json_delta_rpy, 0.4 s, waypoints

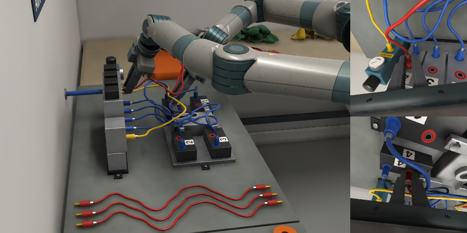R 626 -283 912, 56 17 -81, -31 95 -1, 13. L 767 -233 992, 39 -32 -86, -14 91 -40, 13. Base. Camera 628 1043 1583, -1 -88 -48, -100 1 0

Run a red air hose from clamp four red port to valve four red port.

{"right": {"position": {"x": -0.1, "y": -0.4, "z": -9.3}, "rotation": {"roll": -0.1, "pitch": 1.7, "yaw": 0.0}, "grip": 0.00}, "left": {"position": {"x": 13.0, "y": 2.5, "z": 0.7}, "rotation": {"roll": -0.3, "pitch": -1.5, "yaw": 0.4}, "grip": 0.00}}
